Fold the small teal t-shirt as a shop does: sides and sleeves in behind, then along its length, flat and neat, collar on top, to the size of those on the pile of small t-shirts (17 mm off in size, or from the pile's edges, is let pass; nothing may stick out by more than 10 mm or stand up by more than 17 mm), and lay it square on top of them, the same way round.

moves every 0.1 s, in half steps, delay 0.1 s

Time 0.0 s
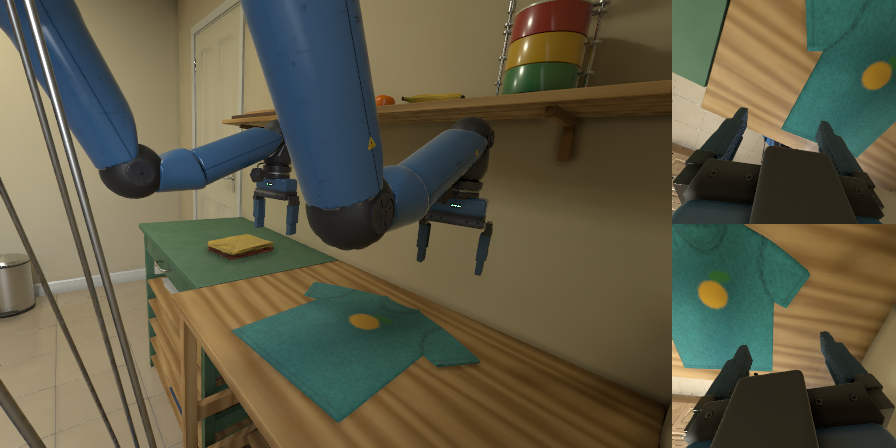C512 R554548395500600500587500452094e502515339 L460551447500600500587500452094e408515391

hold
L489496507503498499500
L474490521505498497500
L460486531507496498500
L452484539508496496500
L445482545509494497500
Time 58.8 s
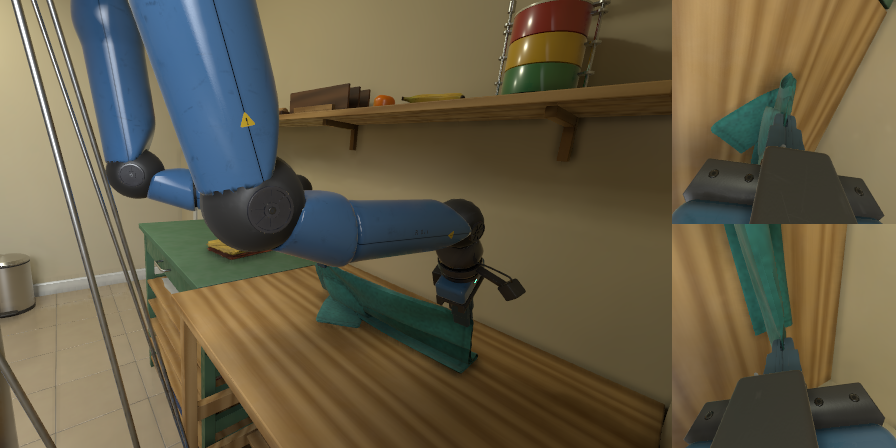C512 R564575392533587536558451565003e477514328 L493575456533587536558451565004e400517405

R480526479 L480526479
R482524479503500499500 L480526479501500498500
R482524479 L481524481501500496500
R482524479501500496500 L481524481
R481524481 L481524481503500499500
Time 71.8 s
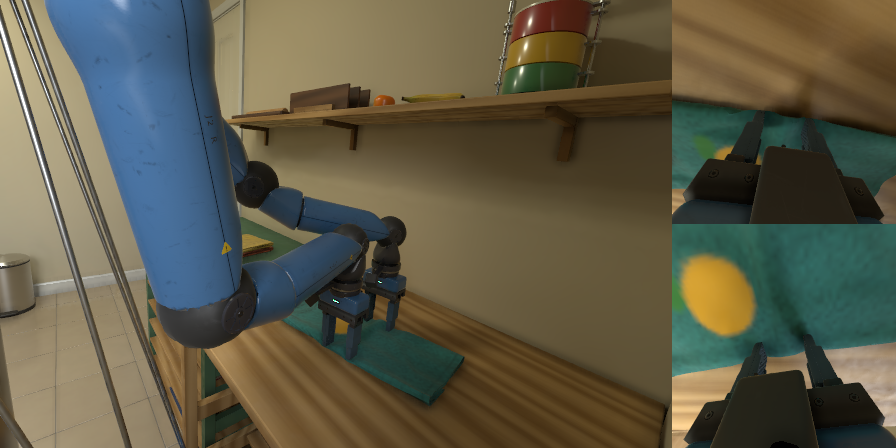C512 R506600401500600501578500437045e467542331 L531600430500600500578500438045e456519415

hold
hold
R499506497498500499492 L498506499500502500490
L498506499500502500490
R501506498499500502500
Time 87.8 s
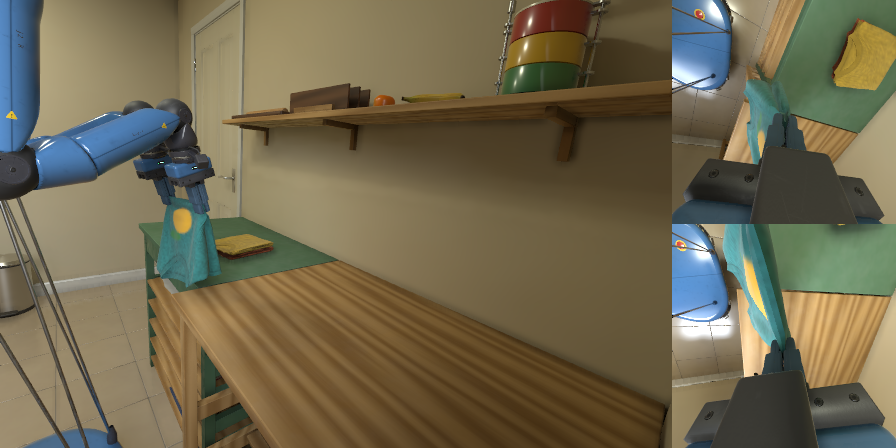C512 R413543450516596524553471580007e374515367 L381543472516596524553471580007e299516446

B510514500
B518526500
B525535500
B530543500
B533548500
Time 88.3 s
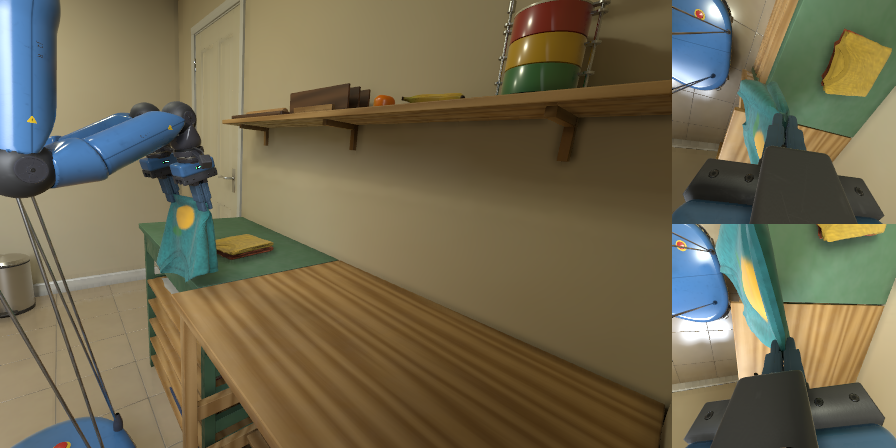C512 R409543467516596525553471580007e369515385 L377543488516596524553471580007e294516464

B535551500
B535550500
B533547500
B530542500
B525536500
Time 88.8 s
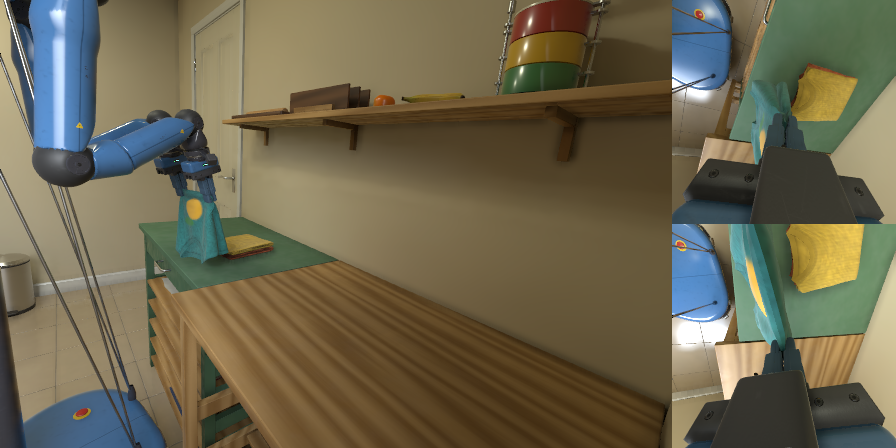C512 R399543499516596524553471580007e360515416 L367543520516596524553471580007e284516495

B519528500
B512518500
B506508500
hold
hold
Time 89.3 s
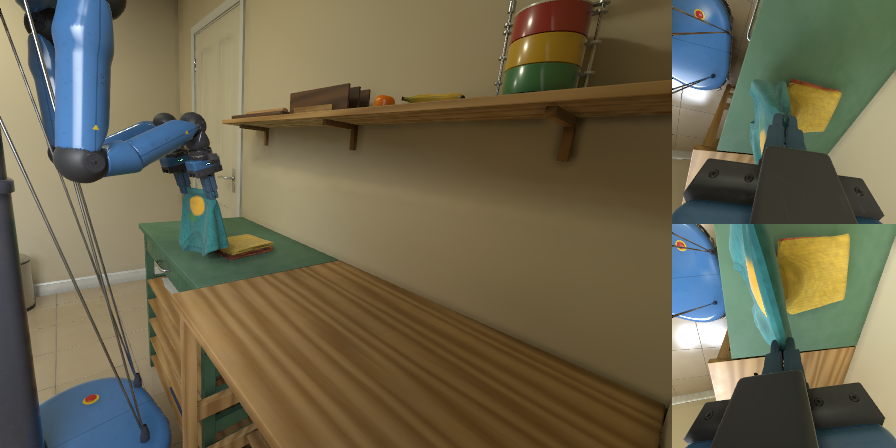C512 R396543510516596524553471580007e357515427 L364543531516596524553471580007e281516506

L502498494502498501500
hold
hold
hold
hold
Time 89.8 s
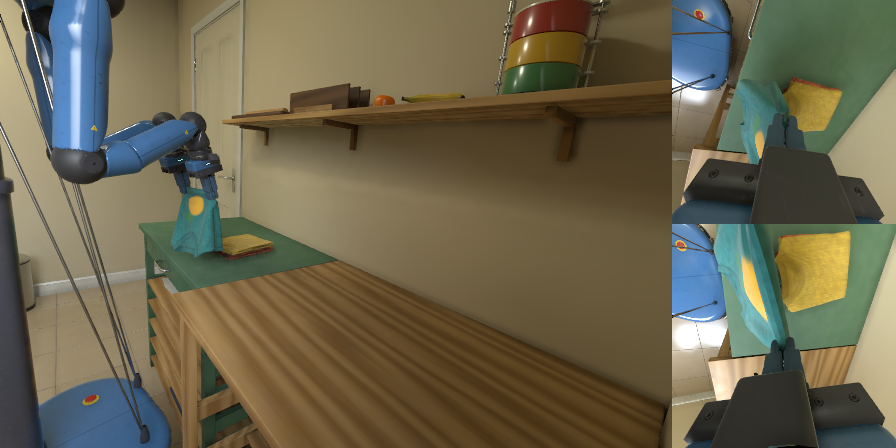C512 R396543509516596524553471580007e357515426 L364543531516596524552471580007e281516505

hold
hold
hold
hold
hold
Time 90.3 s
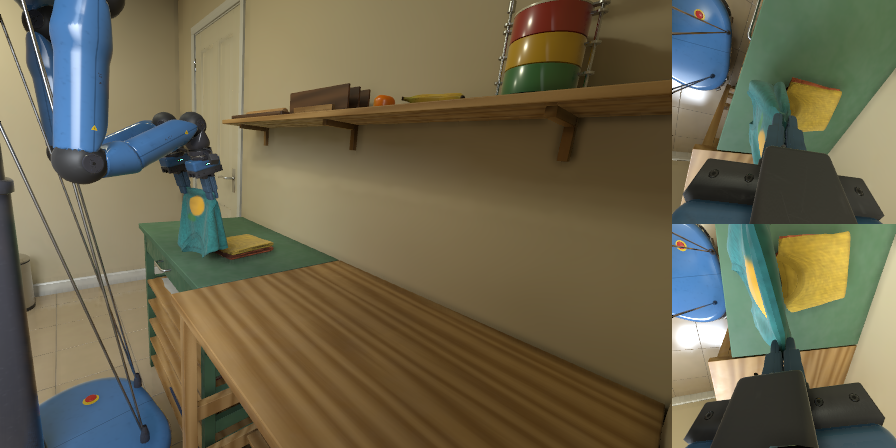C512 R396543509516596525553471580007e357515426 L364543530515596525552471580007e281516505

hold
hold
hold
hold
hold
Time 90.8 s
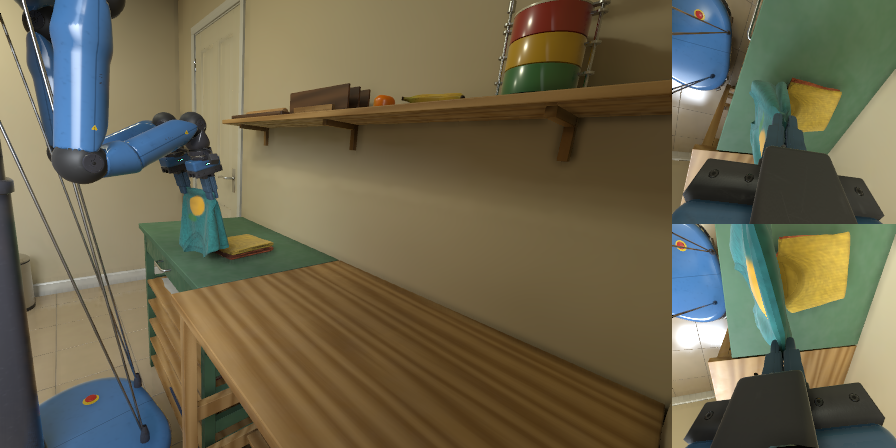C512 R396543509516596524553471580007e357515427 L364543530515596525552471580007e281516505

hold
hold
hold
hold
hold
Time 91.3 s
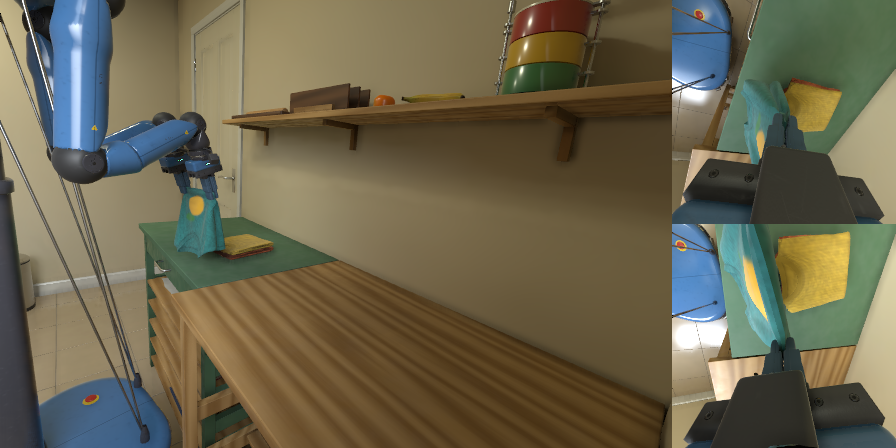C512 R396543509516596524553471580007e357515427 L364543530515596525552471580007e281516505

hold
hold
hold
hold
hold
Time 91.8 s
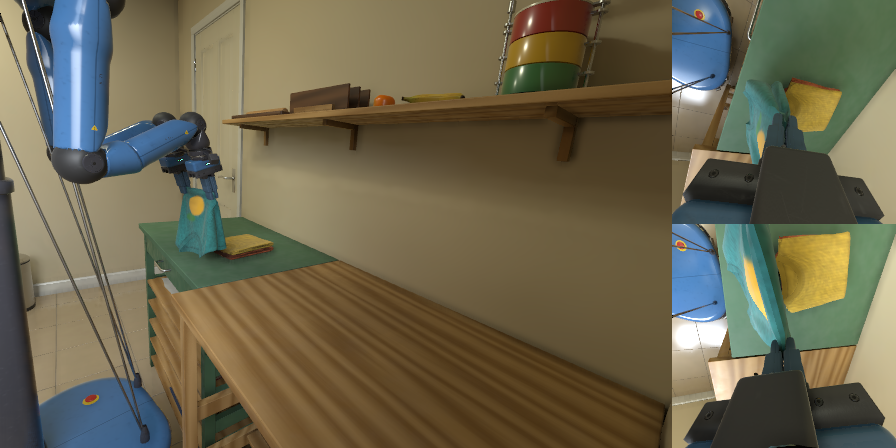C512 R396543509516596524553471580007e357515427 L364543530515596525552471580007e281516505

hold
hold
hold
hold
hold
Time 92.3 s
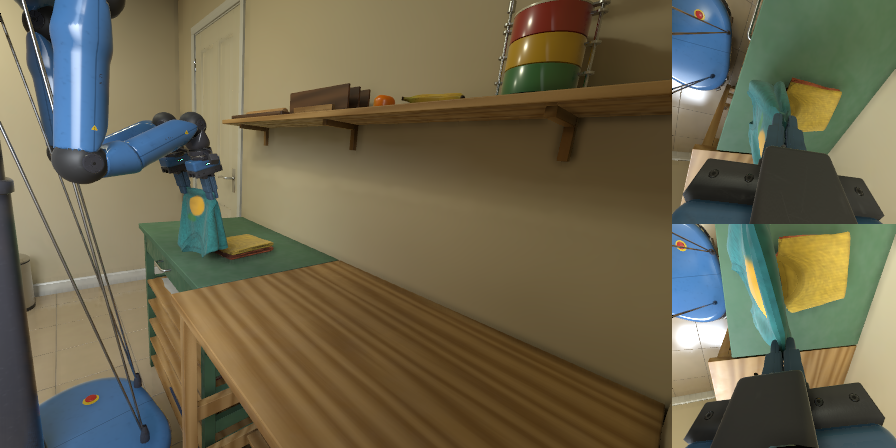C512 R396543509516596524553471580007e357515427 L364543530515596525552471580007e281516505

hold
hold
hold
hold
hold
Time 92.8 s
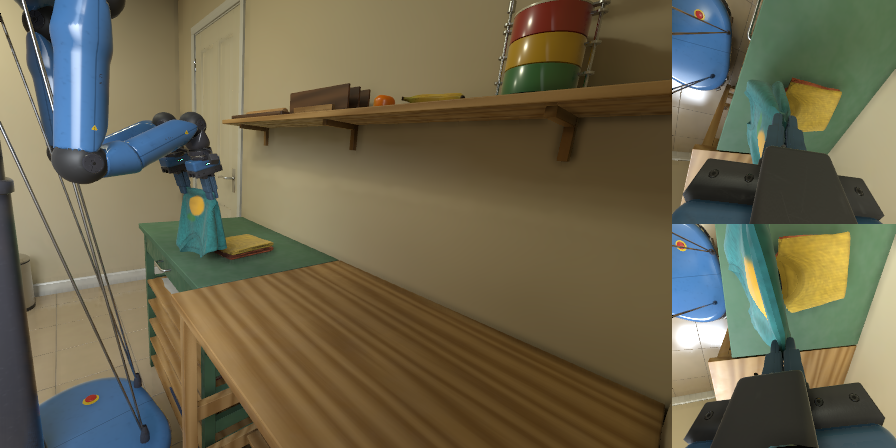C512 R396543509516596524553471580007e357515427 L364543530515596525552471580007e281516505

hold
R500504500 L502504501
R503508499 L504508499500502500500
R504512499497500501500 L504510499498502499500
R506512502 L506512502497500501500
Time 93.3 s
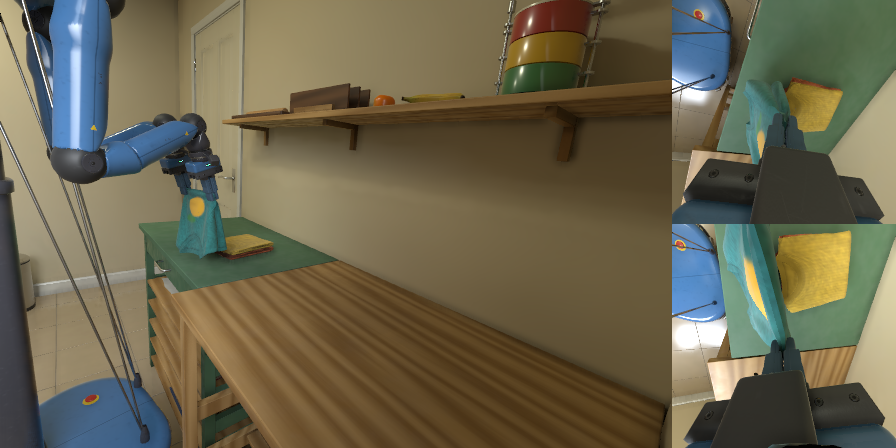C512 R397545509516596524553472580007e357515427 L365545530516596524553471580007e281516505

R507514504497500501500 L507514504497500503500
R508516507497500503500 L510516508
R511516510497500503500 L513518511496500501500
R515516511495500503500 L515516511495500503500
R517514514 L515514513497500503500
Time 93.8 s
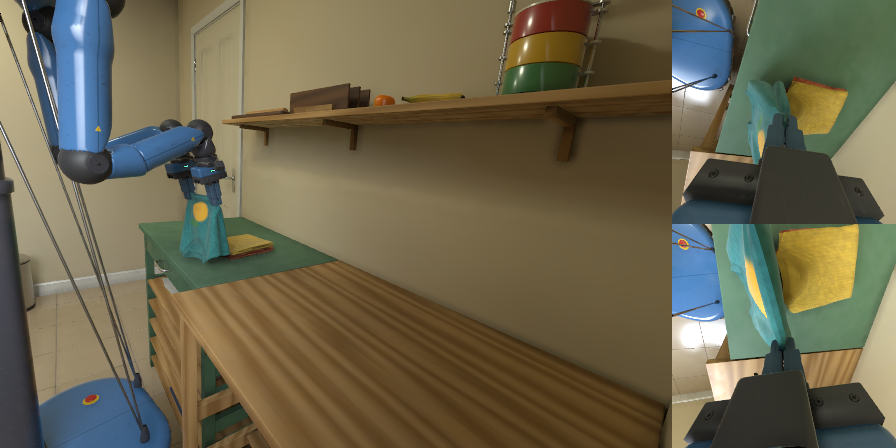C512 R400549511513597521554476581007e358516431 L368549533513597521554475581007e285516506

R515512513497500501500 L515512513497500503500
R515508513497500503500 L514506515496498501500
R514504515495500503500 L514504515496498501500
R513502517 L514502515497500501500
R511502518497500501500 L511502518497500501500
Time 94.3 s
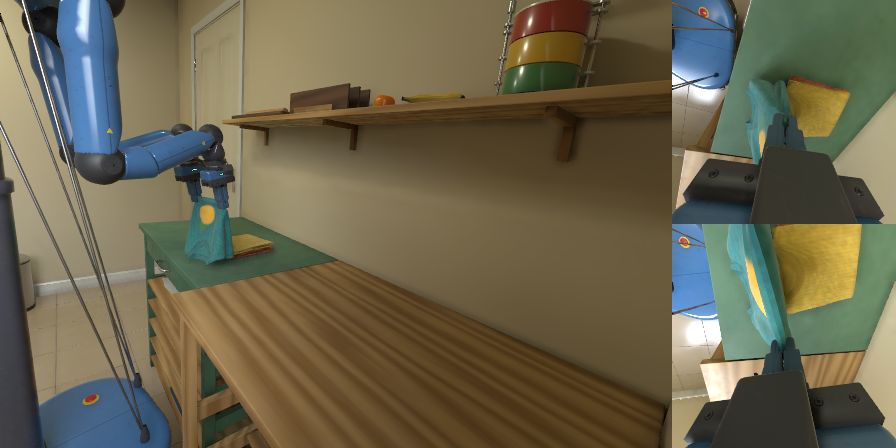C512 R404552515512598517554479581007e361516437 L372551537512598517554479582007e290515508

R513500519497500501500 L510502520497500501500
R513502519497498501500 L512502521497500501500
R512502521497498501500 L513500519497500503500
R510502520497500501500 L513500519
R513502519497500501500 L512502521
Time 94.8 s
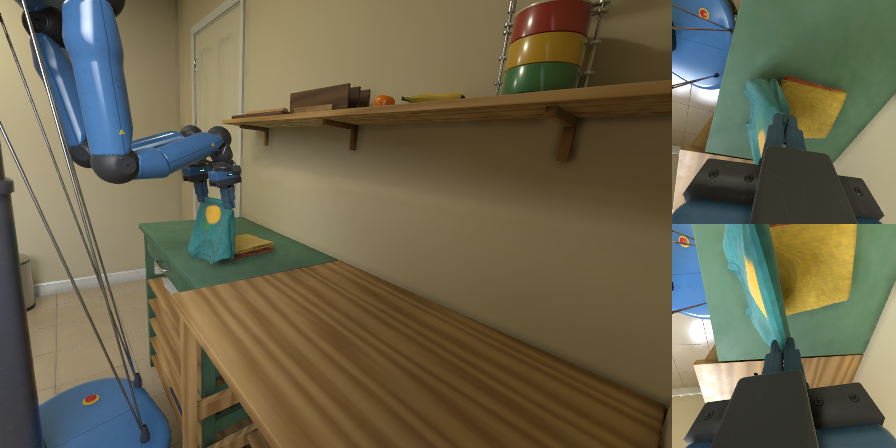C512 R407552521510598515554482582007e365516444 L375552542510598515555482582007e296514511

R513502519497500501500 L513502519497500501500
R513500519 L513502519
R513500519499500502500 L512502521
R513502519 L513502519497500501500
R515502520497500501500 L513502519
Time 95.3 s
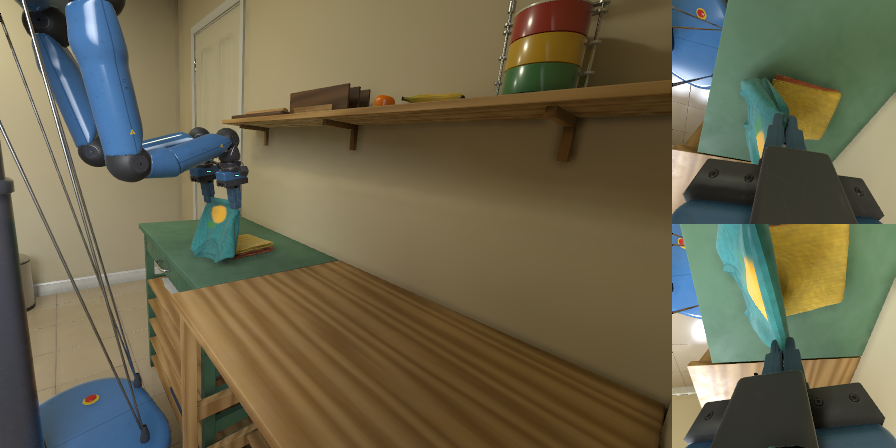C512 R411553527509599513555484582007e369515451 L379553548508599513555485582007e301513513

R515504520 L514502521
R512504521497500501500 L513504519497498501500
R513506519 L513506519
R513508519497500501500 L513508519497500501500
R513512519497500501500 L513512519497500501500
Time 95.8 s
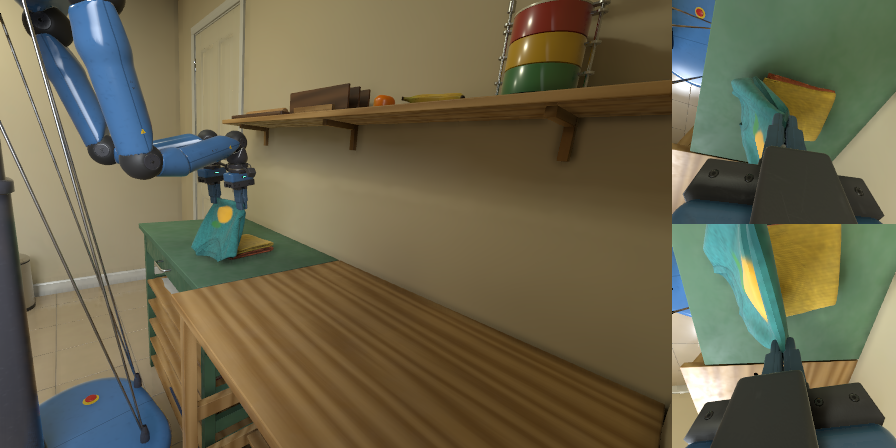C512 R415555532507599511555487583007e372513457 L383555553507599511555487583007e306511517

R512512521497500501500 L515512520497500501500
R513516519497500503500 L513516519497500503500
R515518520 L513518519
R513520519497500501500 L513520519497500501500
R513518519497500501500 L513518519496500501500
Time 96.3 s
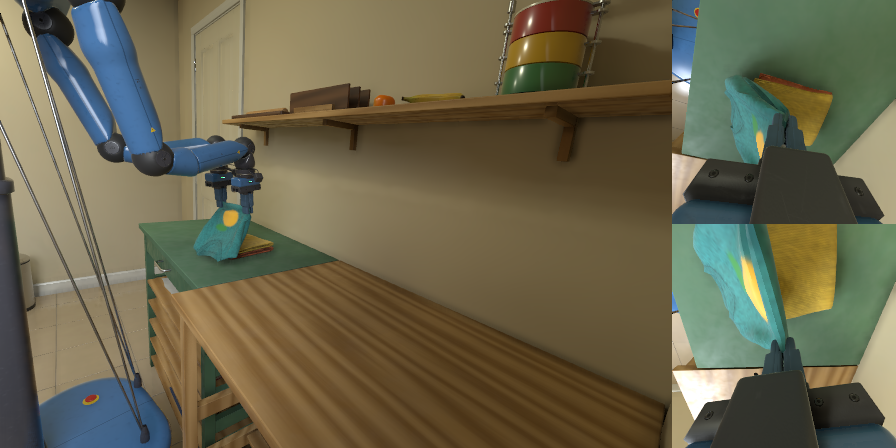C512 R418560538505600508555490583007e376511464 L386560559505600508555490583007e311508520

R511518518497500503500 L511518518497500501500
R511518518497498503500 L511518518497500503500
R513518519497498501500 L513518519
R513518519497500501500 L513518519497500501500
R513518519497500501500 L513520519497500501500
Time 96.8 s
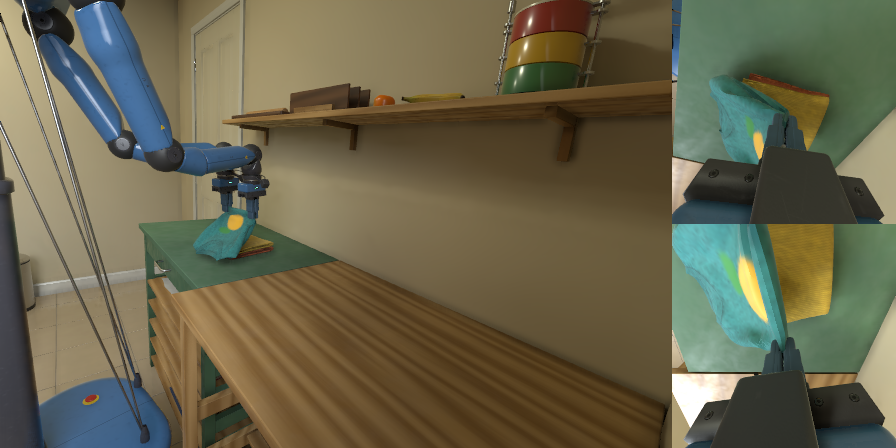C512 R422565543503600505555494583007e380508470 L390565564503600505556494583007e317505525

R511520518497500501500 L513518519497498501500
R511520518497500501500 L511518518497498501500
R511518518497500501500 L511520518497500501500
R511518516497500503500 L511518516497500501500
R512516514 L510516514497500501500
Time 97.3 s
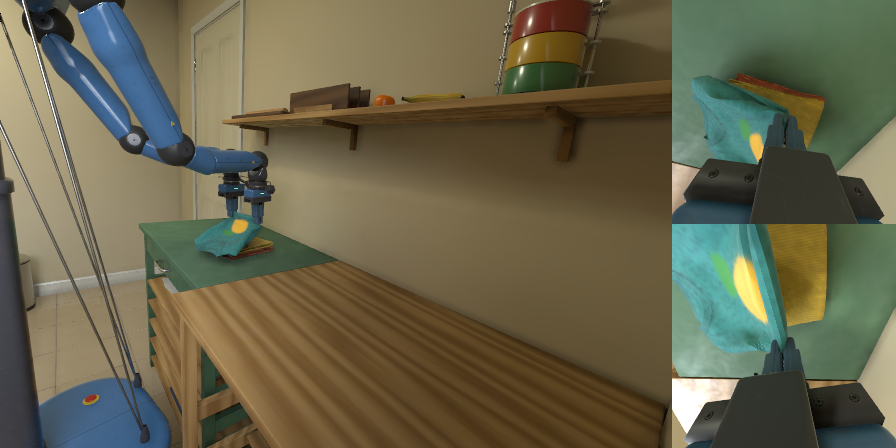C512 R425571548501600502555498583007e385504478 L393571569501600503555497583007e323500530

R510516514497500501500 L510516514497500501500
R507516511 L508514513497500501500
R507512511 L507512511497500501500
R505510510499500502500 L506512508
R503506505 L503506505
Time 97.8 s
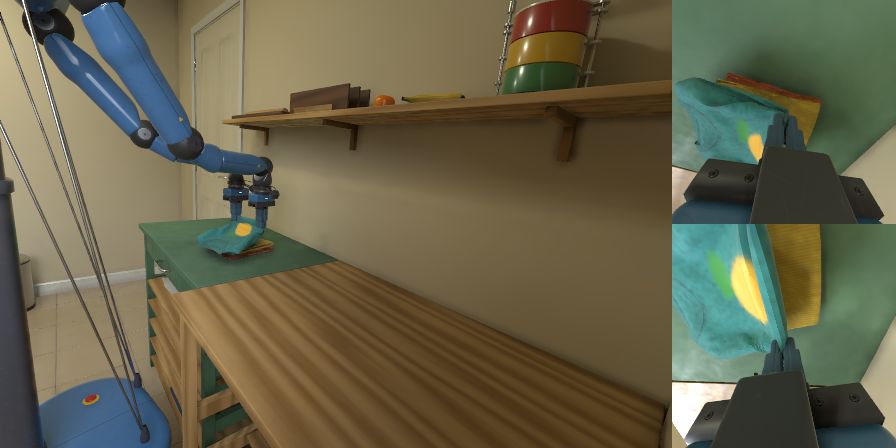C512 R427575551500600501556499583007e388499483 L395575573500600501555499583006e328495534

hold
hold
hold
hold
L500500500
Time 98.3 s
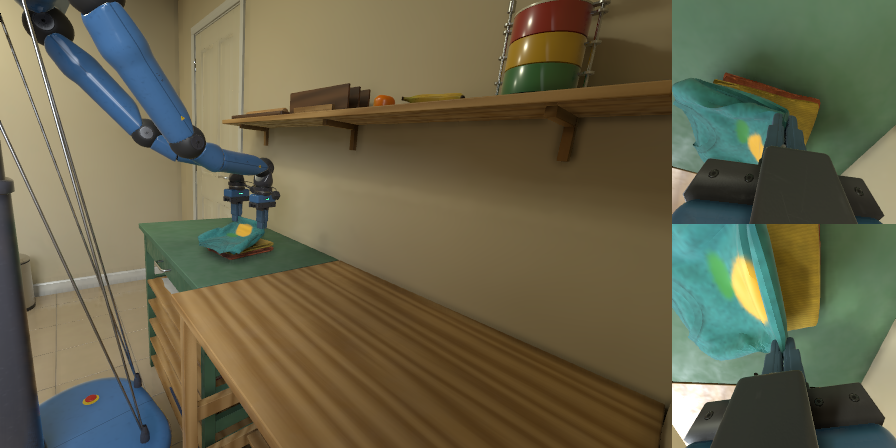C512 R427575551500600501556500583007e388499483 L395575573500600501555499583006e329494534

R499498502
hold
hold
R500500500
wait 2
R496484494501500498500 L496486494
R493470489 L493470489503500499500
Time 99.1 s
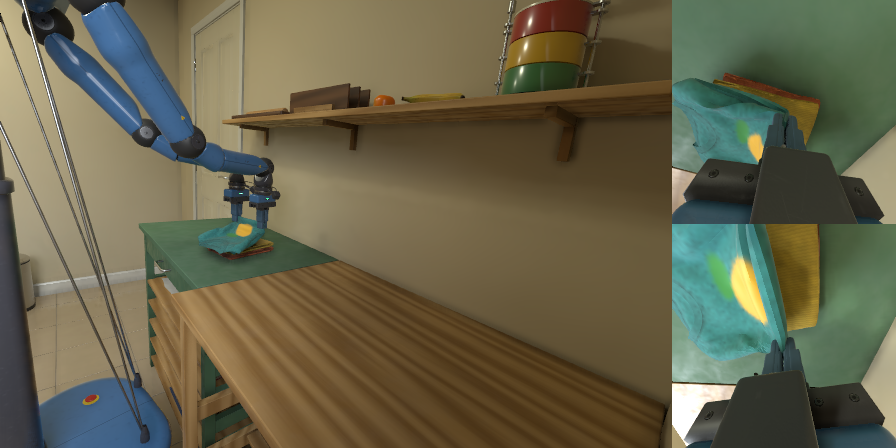C512 R427575552500600501556499583007e388500483 L395575573500600501555499583006e328495534

R490464486503500497500 L490462484505500497500
R487460481505500497500 L487460481
R484458478 L483460480503500499500
R486460479503500499500 L484460478503500497500
R486462479503498497500 L487460477503500497500
